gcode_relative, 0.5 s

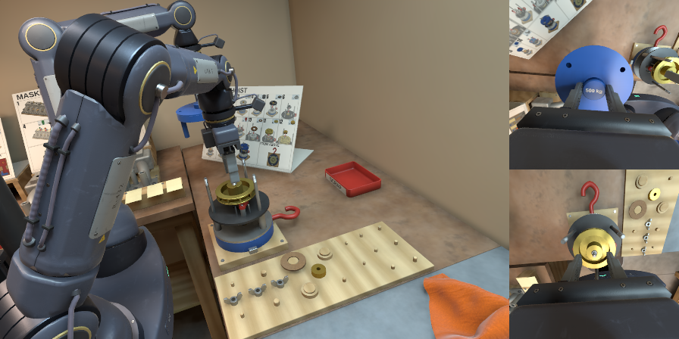R 383 88 199, 0 0 -100, 0 -100 0, 46. L 372 346 313, 0 0 -100, 0 -100 0, 43. Base. Camera 300 -563 525, 18 87 -45, 95 -28 -16

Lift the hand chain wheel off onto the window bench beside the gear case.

T1 G91 G1 X0.2 Y-0.7 Z-15.7
T2 G91 G1 X0.0 Y0.0 Z0.0 A0.0 B0.0 C0.0 S33.5
